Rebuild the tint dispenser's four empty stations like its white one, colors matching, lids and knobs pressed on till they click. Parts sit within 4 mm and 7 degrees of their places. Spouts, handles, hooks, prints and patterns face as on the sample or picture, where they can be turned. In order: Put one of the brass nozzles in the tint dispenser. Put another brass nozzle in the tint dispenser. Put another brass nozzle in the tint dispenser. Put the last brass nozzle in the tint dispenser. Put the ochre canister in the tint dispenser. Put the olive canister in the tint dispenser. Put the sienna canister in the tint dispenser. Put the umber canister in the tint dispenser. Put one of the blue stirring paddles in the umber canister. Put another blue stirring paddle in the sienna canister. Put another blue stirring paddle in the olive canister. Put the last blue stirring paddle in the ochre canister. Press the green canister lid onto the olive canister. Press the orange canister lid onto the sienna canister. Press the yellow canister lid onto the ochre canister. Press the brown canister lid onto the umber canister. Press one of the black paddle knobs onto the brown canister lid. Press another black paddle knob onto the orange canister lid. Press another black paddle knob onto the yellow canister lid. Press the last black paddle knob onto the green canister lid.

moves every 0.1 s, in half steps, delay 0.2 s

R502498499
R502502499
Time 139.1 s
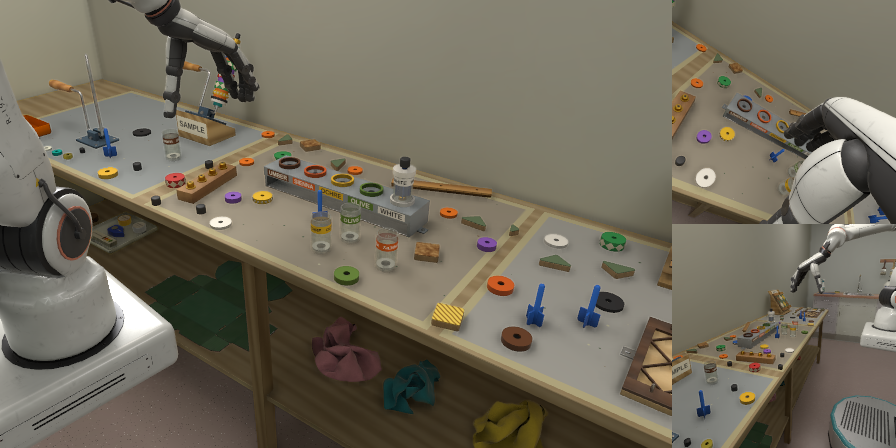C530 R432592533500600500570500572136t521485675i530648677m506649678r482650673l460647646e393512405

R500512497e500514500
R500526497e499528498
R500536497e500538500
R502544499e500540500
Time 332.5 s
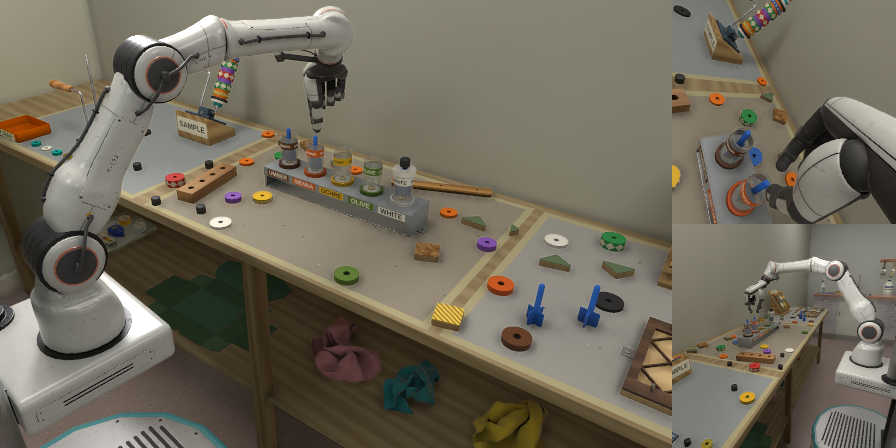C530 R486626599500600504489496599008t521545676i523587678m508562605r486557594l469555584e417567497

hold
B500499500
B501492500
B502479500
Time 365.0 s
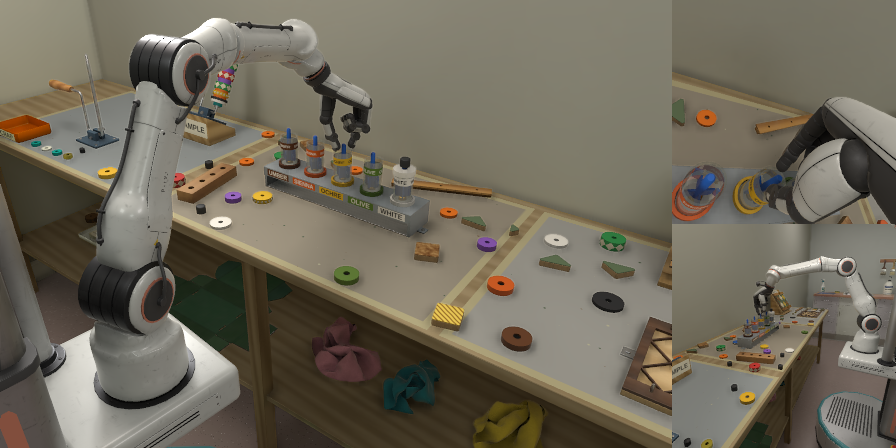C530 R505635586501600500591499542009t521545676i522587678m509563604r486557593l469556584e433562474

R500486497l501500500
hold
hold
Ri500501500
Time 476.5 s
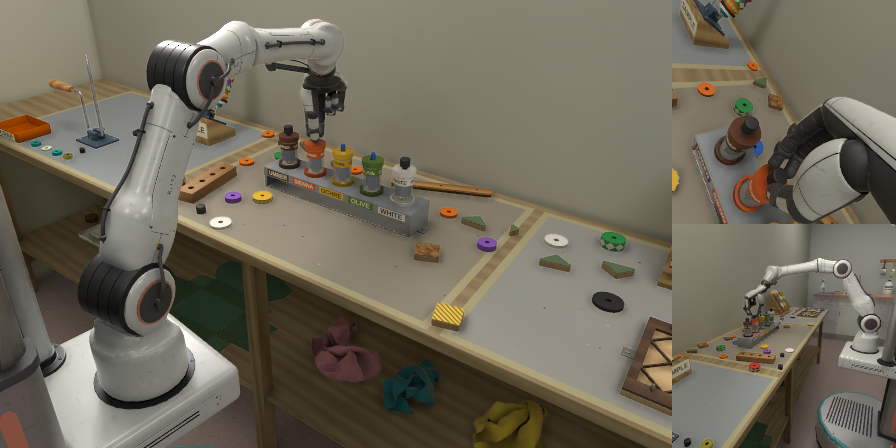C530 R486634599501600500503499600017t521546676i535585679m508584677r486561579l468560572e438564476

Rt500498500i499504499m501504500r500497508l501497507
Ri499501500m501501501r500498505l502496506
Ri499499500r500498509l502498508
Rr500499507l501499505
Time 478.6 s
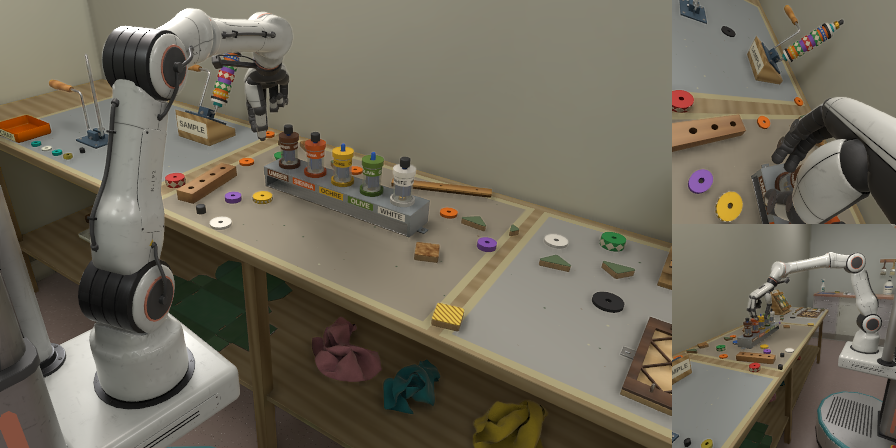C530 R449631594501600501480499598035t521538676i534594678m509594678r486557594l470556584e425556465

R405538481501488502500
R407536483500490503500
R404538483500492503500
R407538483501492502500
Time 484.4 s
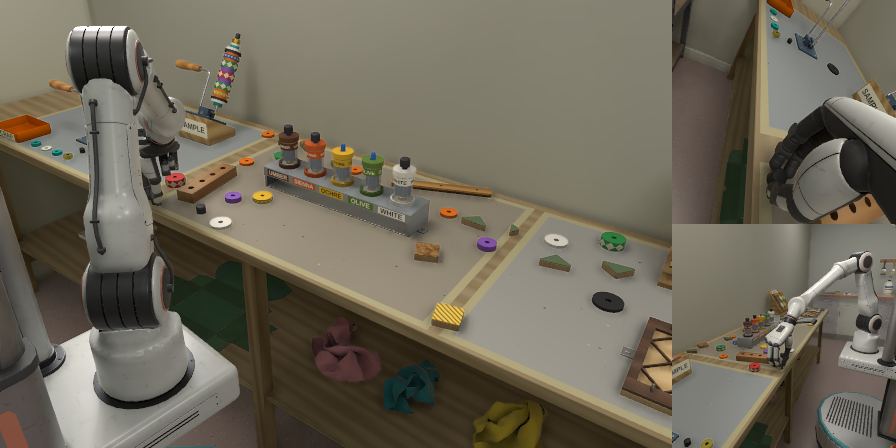C530 R382671584500600501452500588014t522548676i534583677m509583677r486559581l469559573e411557467

R584444476500508500500
R592454474500506500500i498493498m500491496
R597460473497506500500
R601464472497506500500
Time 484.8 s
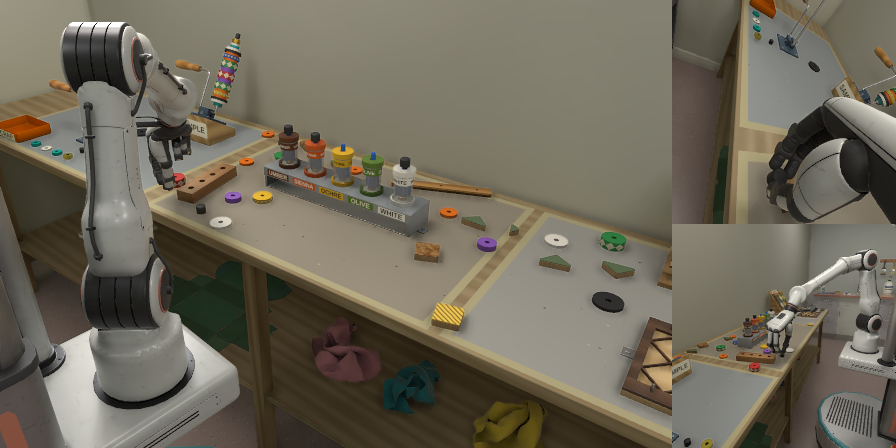C530 R391660581500600502457499590014t522548676i534583678m508583678r486561580l469560572e414553457

R602466477499508498500
R605468480499508498500
R602468487499508498500
R605468490499508498500
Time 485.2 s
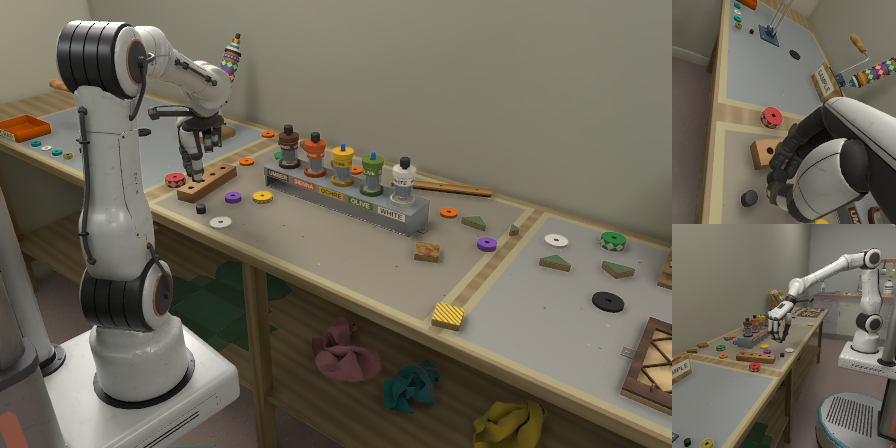C530 R415651575500600502463498593014t522548676i533584678m509583678r486561580l469560572e417552450

R606468494499508498500
R605468500499508498500
R605468505499508498500
R603468509499508498500t500515496
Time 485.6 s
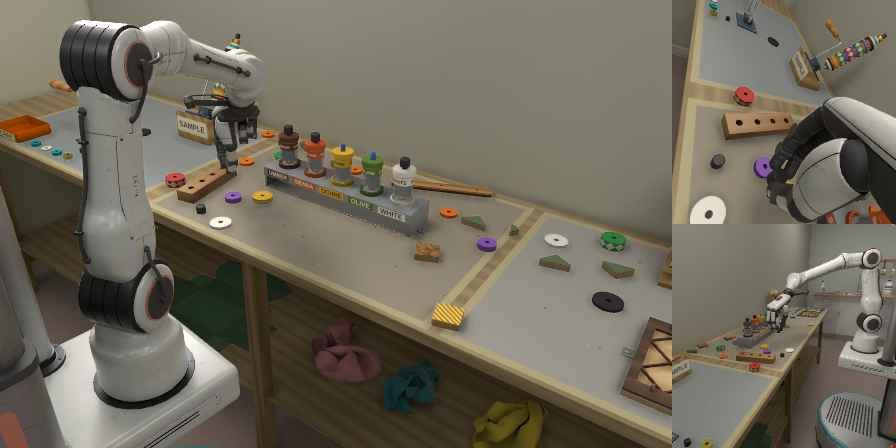C530 R437644573499600502468498595014t522548676i533584678m509583678r486561580l469560572e420552449

R603470512499508498500
R602470515499506498500
R600470519499506498500
R601470524500508497500
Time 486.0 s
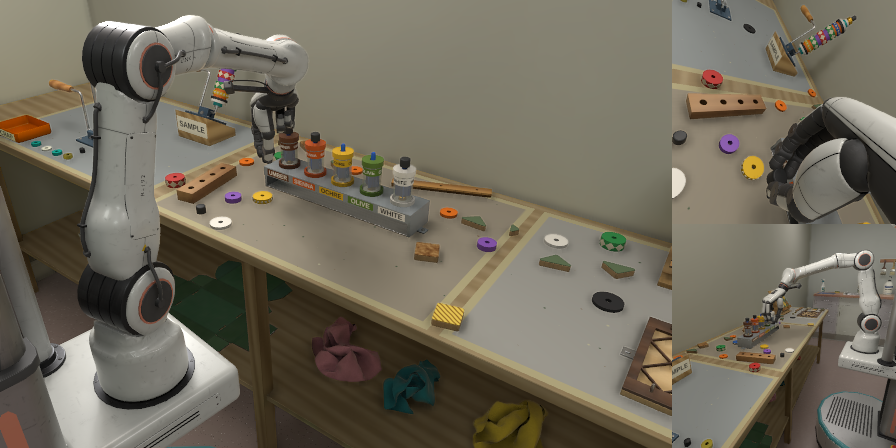C530 R460637575499600501474499597014t521548676i533583678m509583678r486561580l469560572e426553455

R600472525500508497500
R600472525502506499500
R597478525502506499500
R596484523502508499500
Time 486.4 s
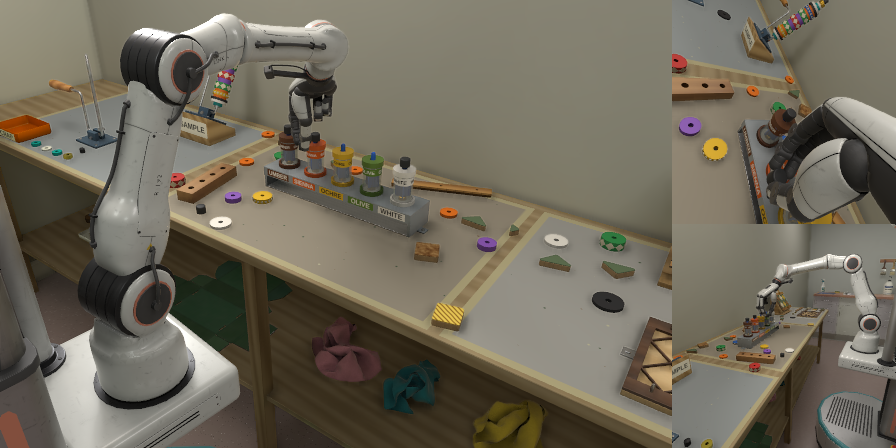C530 R482631580500600500479500598014t521548676i533583678m509583678r486561580l469560572e435558465

R571498517500506497500
R546508512500506497500
R519508505
hold
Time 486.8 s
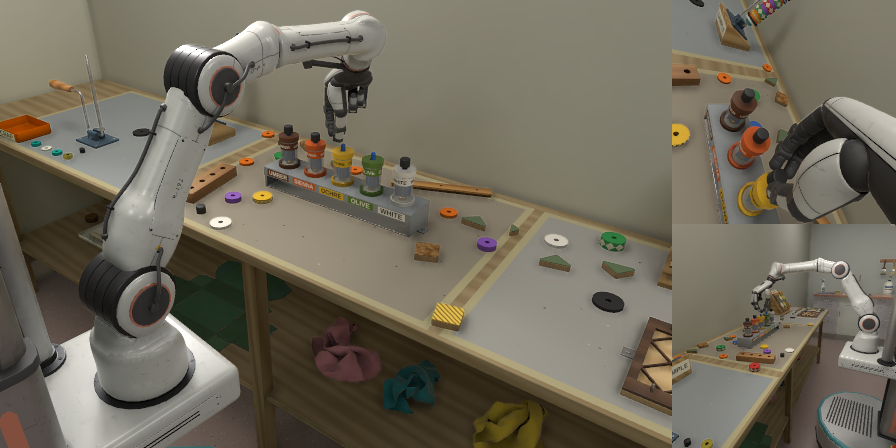C530 R502628585500600500484500599014t521548676i533583678m509583678r486561580l469560572e447566474

hold
R499498498
R500500497
R499506498
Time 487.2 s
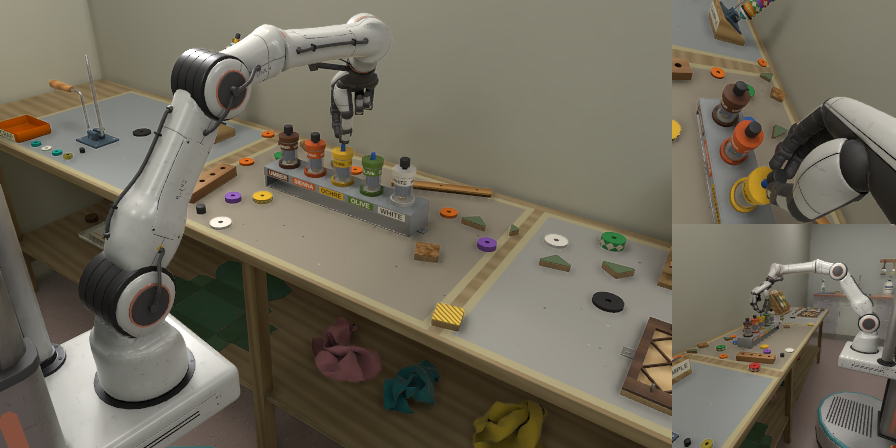C530 R504629586501600500485500599014t521548676i533583678m509583678r486561580l469560572e448567475

R497510497
R497512497
R500512497
R500512497
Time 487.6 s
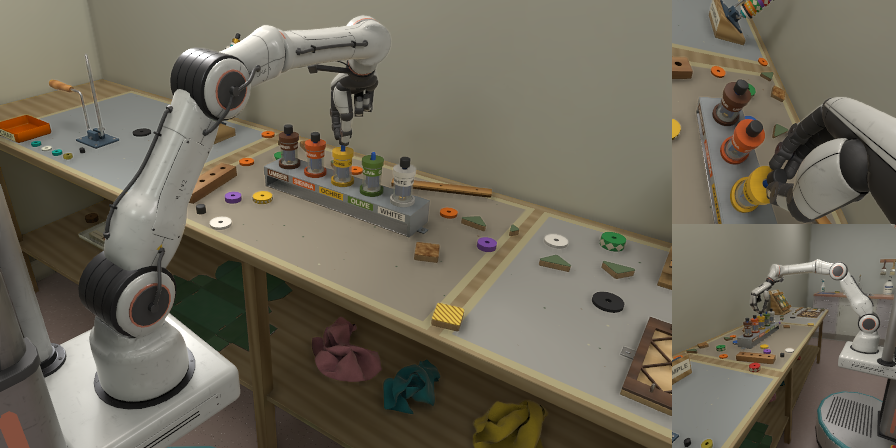C530 R504630586501600500485500599014t521548676i533583678m509583678r486561580l469560572e448567475

R499510498t499515495
R499506498
hold
hold
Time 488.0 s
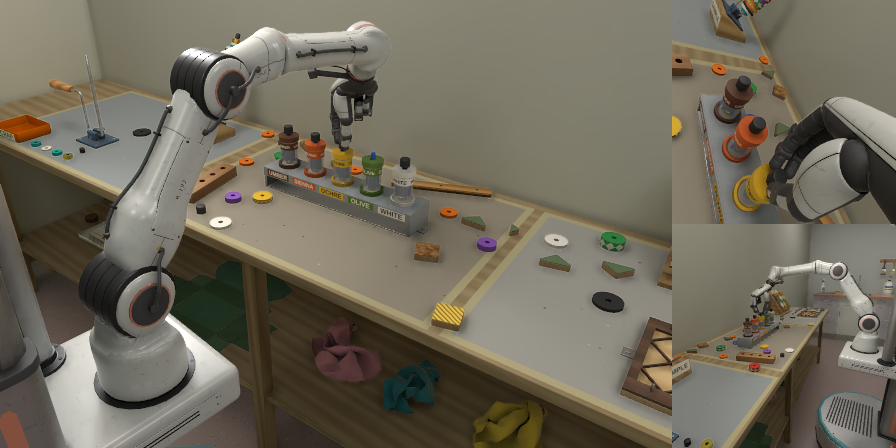C530 R504633586501600500485500599014t521548676i533583678m509583677r486561580l469560572e448567475

R500508497t501525492i498489496m500487494
R500510497t502533488i498485495m499483492
R500514497t502533487i497485494
R500516497t502534487m499482492
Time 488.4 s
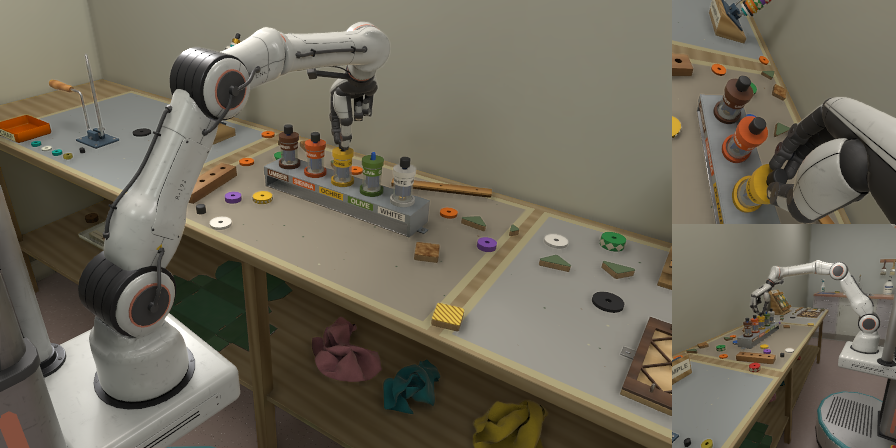C530 R504633586501600501485500599013t521548676i533583677m509582677r486561580l469560572e448567475

R500518497i497485494
R500522497
R499526496
R499528496t505535486m498484492
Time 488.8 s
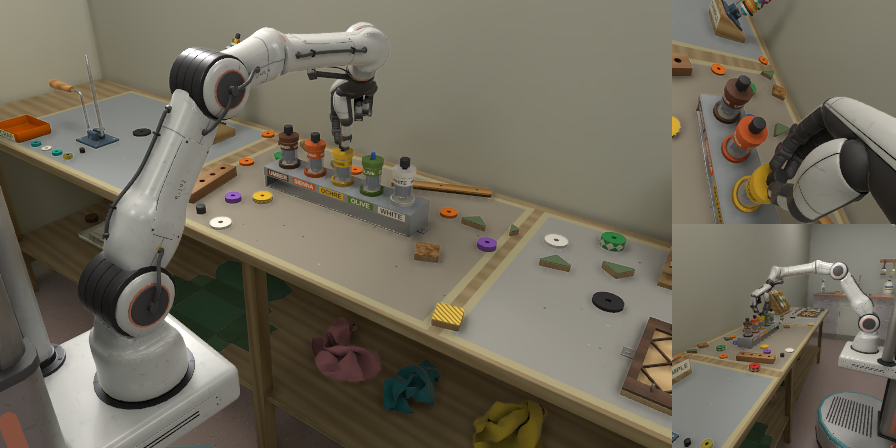C530 R504633586501600501485499599013t520548676i533582677m509582677r486561580l469560572e448567475

R500530497
R500534497
R500536497
R500536497
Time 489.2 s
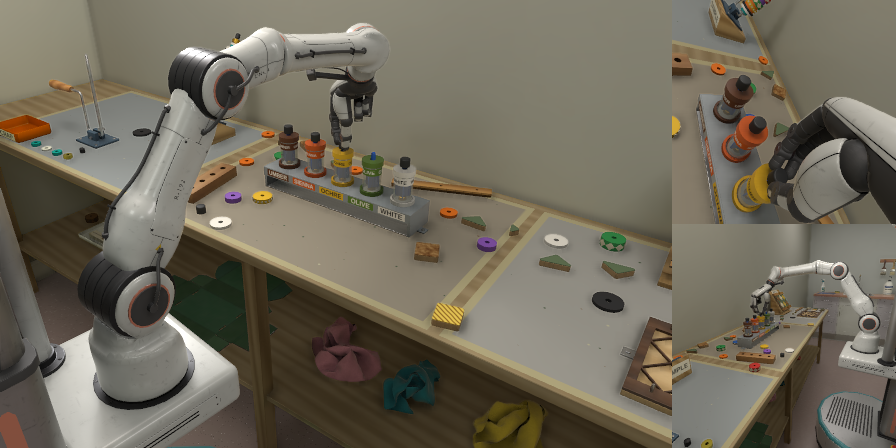C530 R504634586501600501485499599012t521549676i534582677m508582677r486561580l469560572e447567475

R502530499
R502524499
R502516499
R500506497
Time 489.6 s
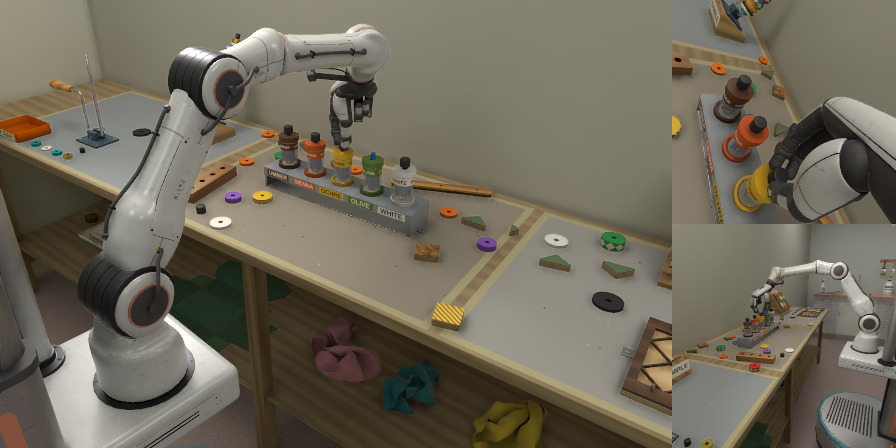C530 R504634586501600501485499599012t521550676i534583677m507582676r486561580l469560572e447567475

R499498498
R499490498
R500480497
R500476497
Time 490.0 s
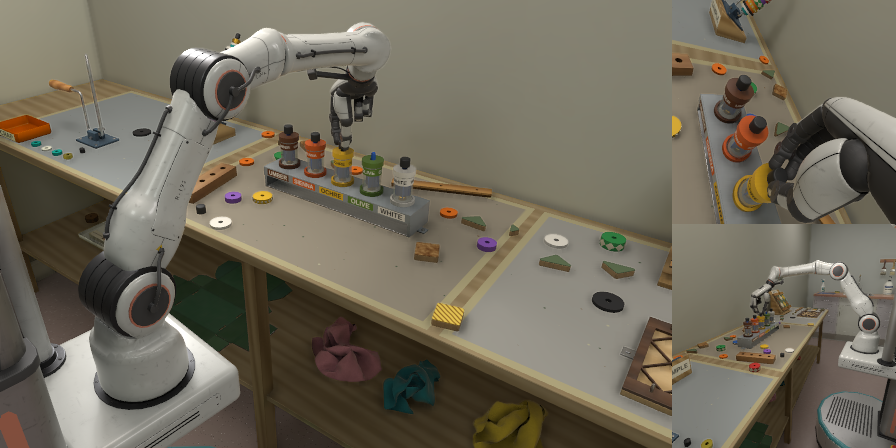C530 R504634586501600500485500599012t521550676i534583677m508582677r486561580l469560572e448567475

R499484496
hold
hold
hold
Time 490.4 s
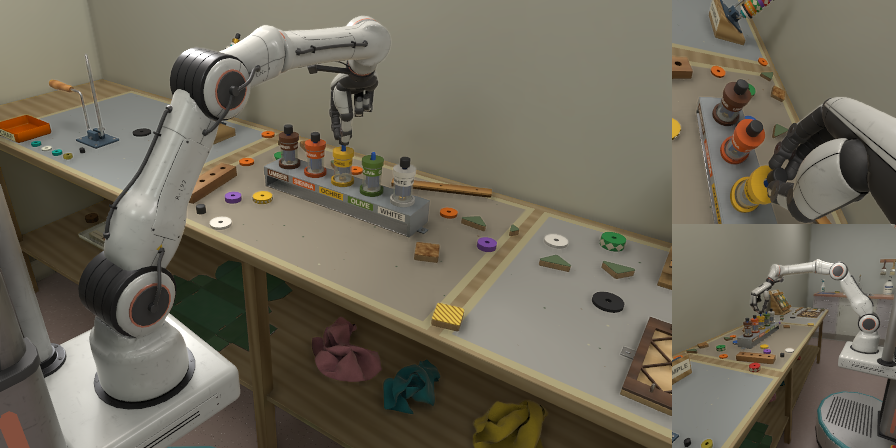C530 R504630586501600500485500599012t521550676i534583677m507582677r486561580l469560572e448567475

R499506498
R497514500
R497516500
R499514498
R500508497
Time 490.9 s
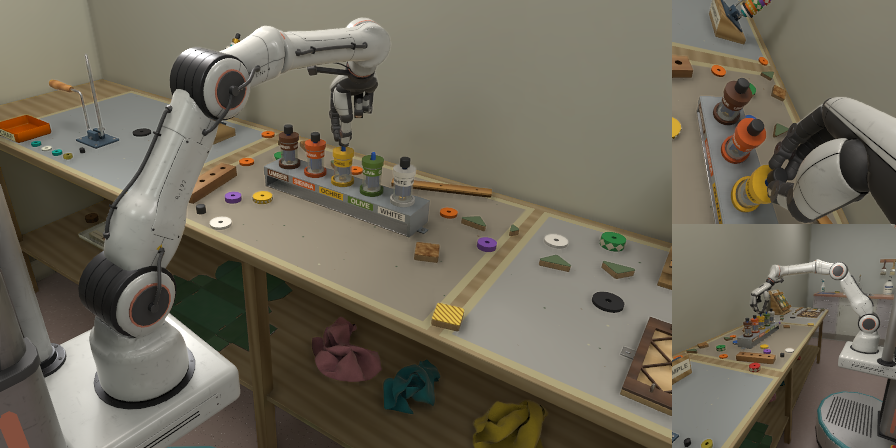C530 R504632586501600500485500599012t521550676i534583677m507582677r486561580l469560572e448567475

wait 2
Rt502517495i498492498m500492497
Rt501500500i500499500m500499500
Rt500499500i500501500m500501500
Rt500499500i500502500m500502500
Rt500499500i500502500m500502500
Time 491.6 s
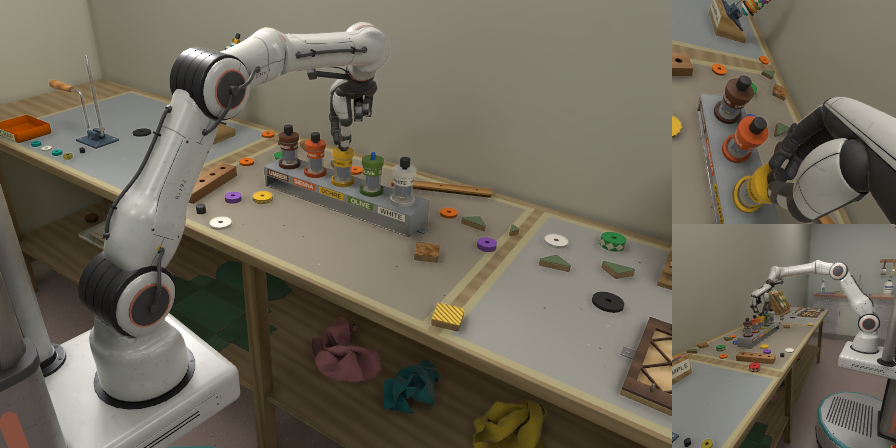C530 R504633586501600500485500599013t521549676i534584678m507582677r486561580l469560572e448567475

Rt500498500i500503500m500503500
Rt500497499i500504499m500504499
Rt500497499m500504499
Rt500498500i500502500m500502500r500499502l500499502
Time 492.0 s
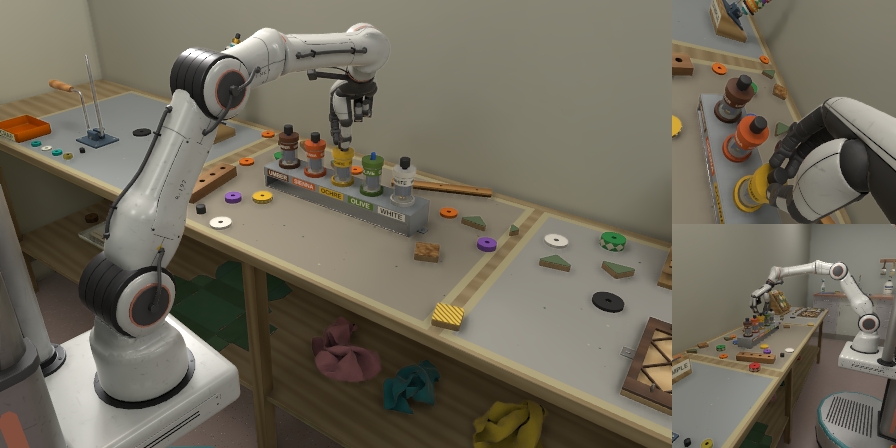C530 R504634586501600500485500599018t521546676i535586678m507585677r486561580l469560572e448567475

Rm501502501r500500505l501496504
Ri499500501r500498505l500498506
Rm501501501r500495506l502497505
Rr500496506l501499507
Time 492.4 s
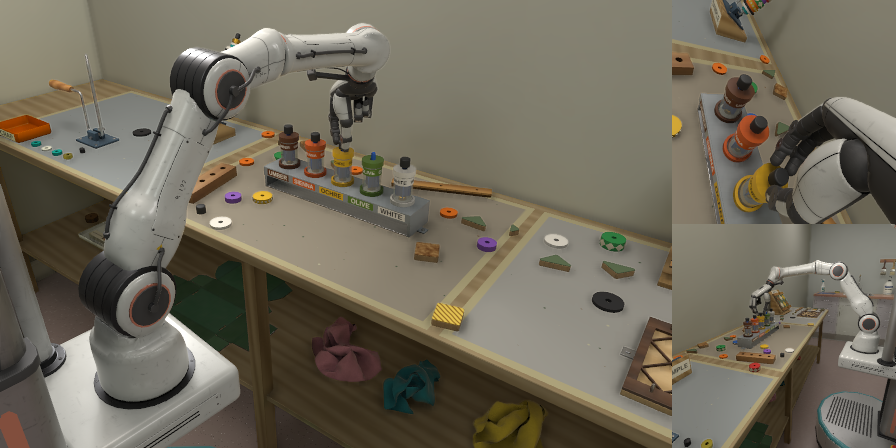C530 R504634586501600500485500599025t521543676i535590677m508589677r486560582l469558574e448567475

Rr500498505l501499506
Ri500501500r500500503l500501504
Rr500500503l500500502
hold
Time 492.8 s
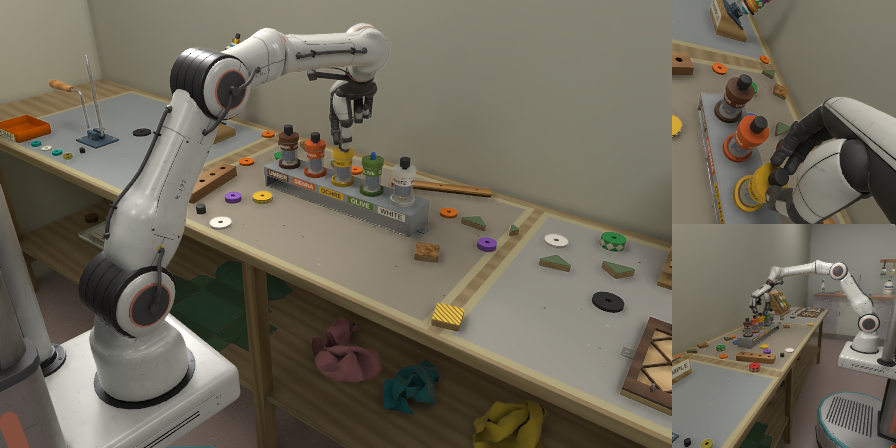C530 R504634586501600500485500599025t521543676i534590678m509590678r486556589l470555581e448567475

R500486497t501495500i500504500m500505500r500501502
R500464497i500504500r500501502
R487448497500508500500
R467448494501518502500
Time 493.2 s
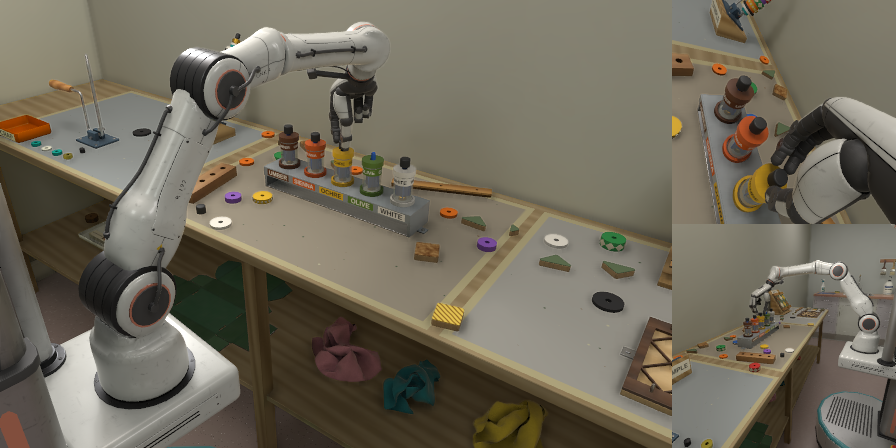C530 R504632586501600500485500599030t521541676i534592678m509592678r486557593l469555584e448567475

R439466488500524500500
R413490485500522500500
R399512484500518500500
R399526484500516500500
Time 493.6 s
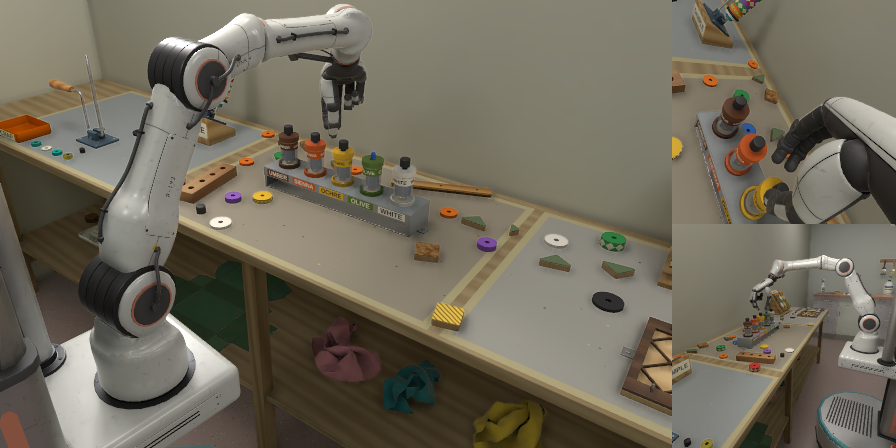C530 R495624585500600500499500600035t522538676i534594678m509595678r486557594l469555584e441562470

R401532482500514500500
R402536481500512500500
R404538483500510500500
R405540484500508500500
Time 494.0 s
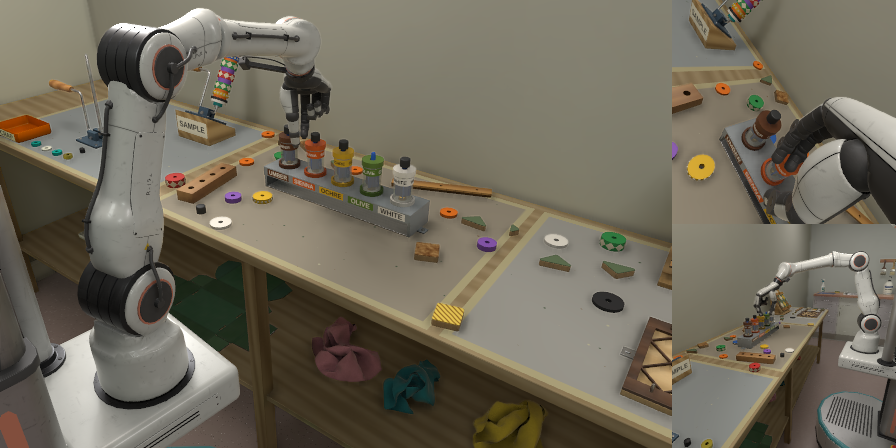C530 R473630582500600501511499599035t522538676i534594678m509595678r486557594l469555584e428555459

R407542483500508500500
R408542482500508500500
R407544483498510501500
R405544484498510501500
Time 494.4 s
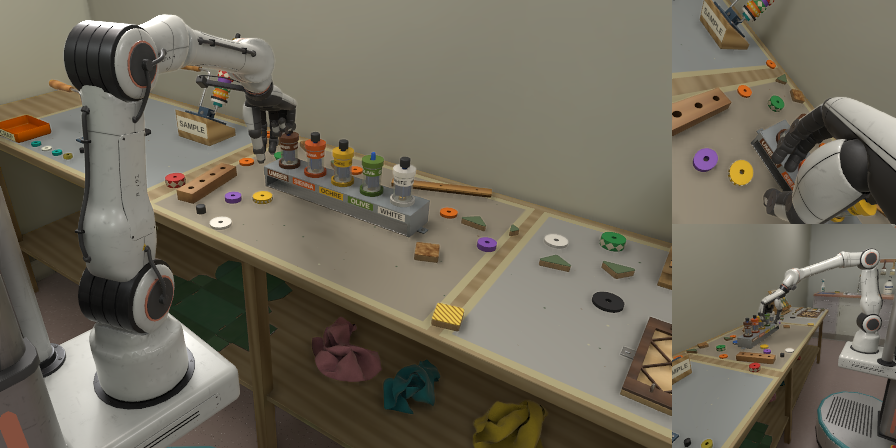C530 R455638579501600501517499599035t522538676i534594678m509595678r486557594l469555584e420552450

R408546485500510500500
R409546483501510502500
R411550485500514503500
R416550485500516503500
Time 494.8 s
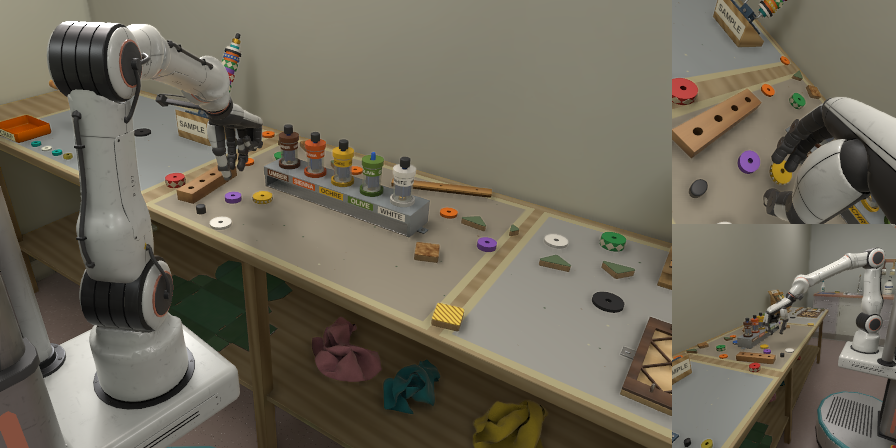C530 R432650576502600501525499597035t522538676i534594678m509595678r486557594l469555584e416551446

R430548487500516503500
R454538491501514502500
R475526495500510500500
hold
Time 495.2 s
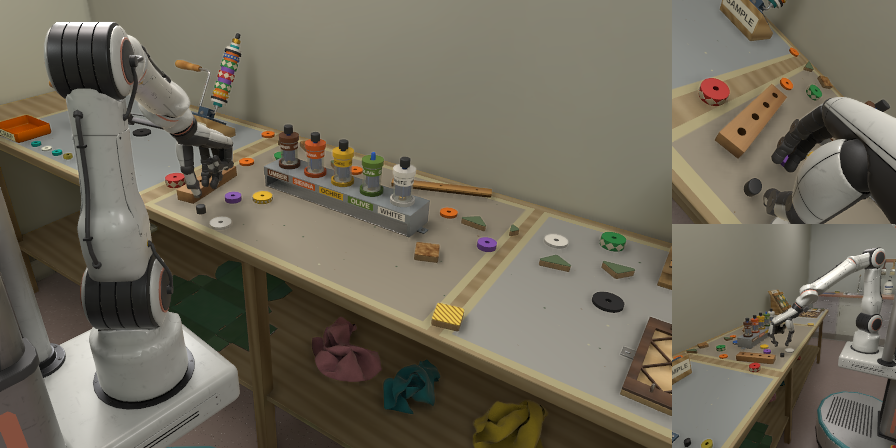C530 R415661573501600501536499593035t522538676i534594678m509595678r486557594l469555584e414551447

hold
R502498499
hold
R500508497
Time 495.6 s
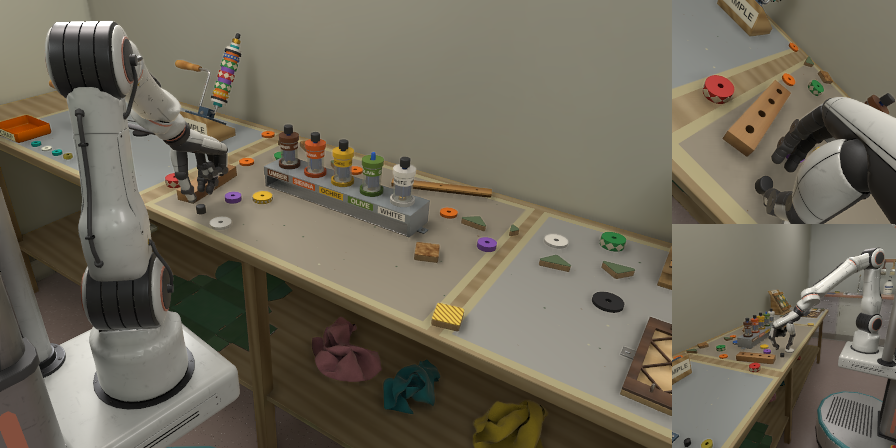C530 R413663573501600501539499592035t522538676i534594678m509595678r486557594l469555584e413552449

R500524497
R500536497
R502536499
R500528500501500502500
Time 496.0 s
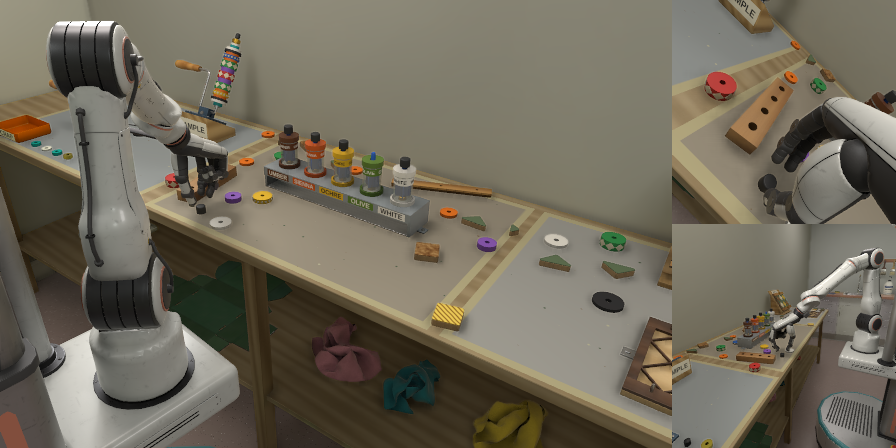C530 R413667573501600500539499592035t522538676i534594678m509595678r486557594l469555584e413552450

R502522499
R500512497
hold
hold
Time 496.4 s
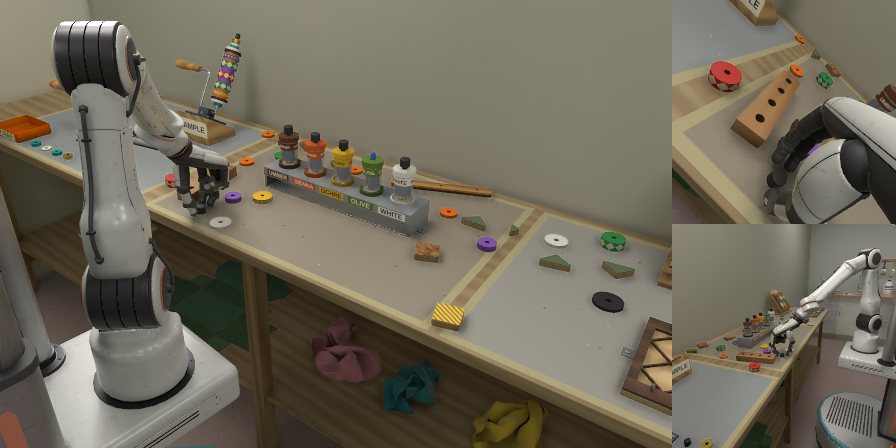C530 R413673573500600501539499592035t522538676i534594678m509595678r486557594l469555584e413553454

R502498499
hold
Rt500504501i500495500m500495500
R504498499
Rt500504500i500495500m500495500
Rt499505500i500494500m500495500
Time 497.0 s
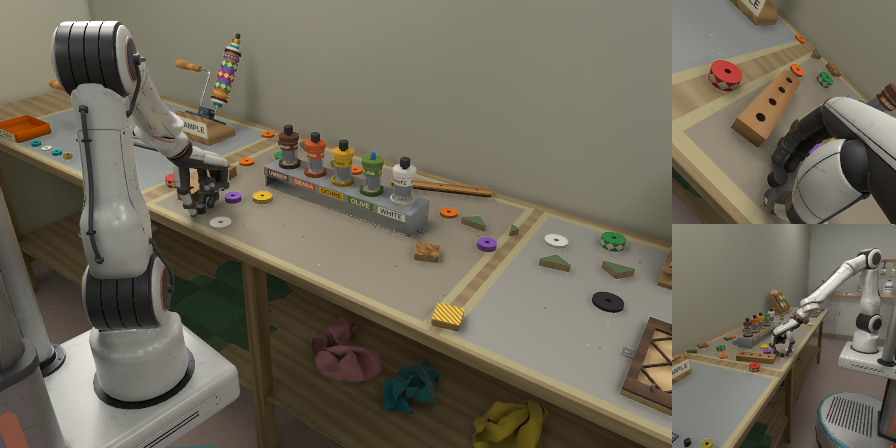C530 R413673573500600501539499592031t522540677i534592678m509592678r486557594l469555584e413553454

Rt499505500i500495500m500495500
Ri500494500m500495500
Rt500505500i500494500m500495500
Rt501500500i500499500m500495500
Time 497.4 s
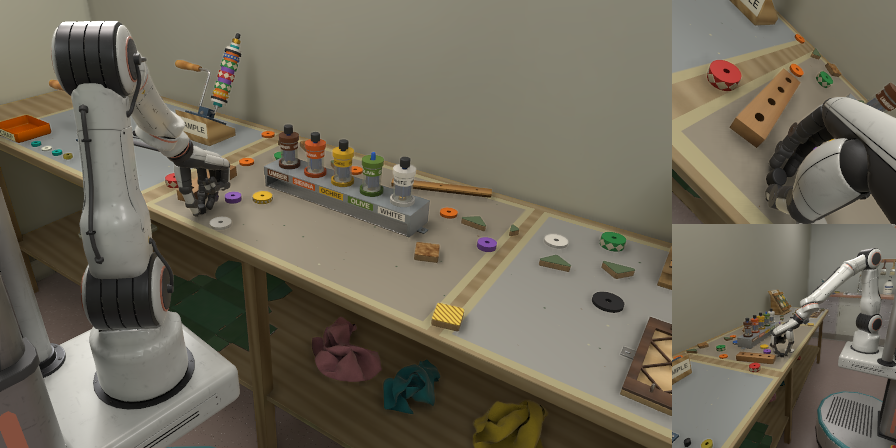C530 R413673573500600501539499592019t521545677i534586678m509586678r486557594l469555584e413553454

Rm500495500
Rt501507498i499495498m500499499r500500499l501500500
Rt501515496i499492498m500498498r500500496l501501497
Rt501517496i499491498m500497498l501501496
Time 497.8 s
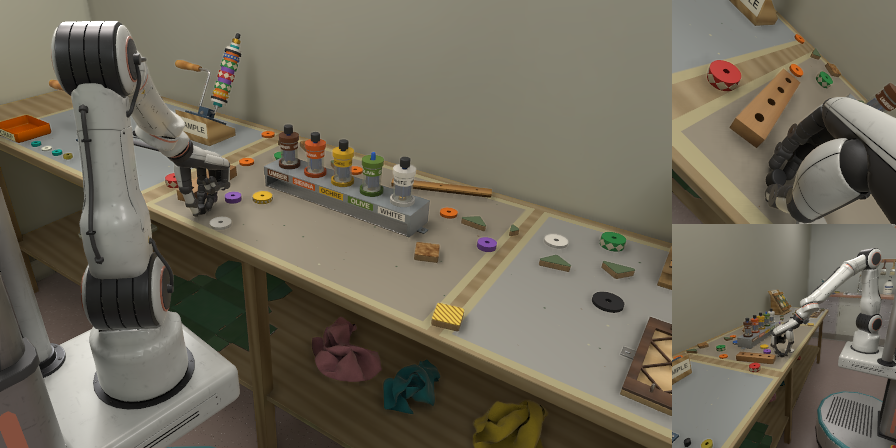C530 R413673573500600501539499592017t521544677i534584679m509581679r486557594l469555584e413553454

Rt501515496m500495498r500500496
Rr500500496l501501496
Rm500494497r500500496
Rt502514496i497491497r500501496l501501497
